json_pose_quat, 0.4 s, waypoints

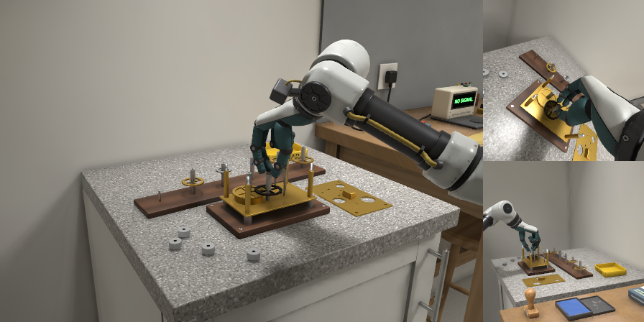R 497 -353 967, 9 -4 -100, 93 -36 10, 10, tips 15 34 124, 24 59 125, 6 59 125, -10 40 66, -21 39 60. Base. Camera 198 306 1227, 45 -83 -32, -88 -48 0
{"arm": {"position": [0.497, -0.353, 0.967], "rotation": [0.041, 0.823, 0.566, 0.028], "gripper": 0.010, "thumb": [0.015, 0.034, 0.124], "index": [0.024, 0.059, 0.125], "middle": [0.006, 0.059, 0.125], "ring": [-0.010, 0.040, 0.066], "little": [-0.021, 0.039, 0.060]}, "base": [0.000, 0.000, 0.000]}

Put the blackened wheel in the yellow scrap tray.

{"arm": {"position": [0.496, -0.353, 0.955], "rotation": [0.037, 0.820, 0.570, 0.027], "gripper": 0.001, "thumb": [0.015, 0.038, 0.124], "index": [0.024, 0.056, 0.125], "middle": [0.006, 0.051, 0.125], "ring": [-0.010, 0.040, 0.065]}}
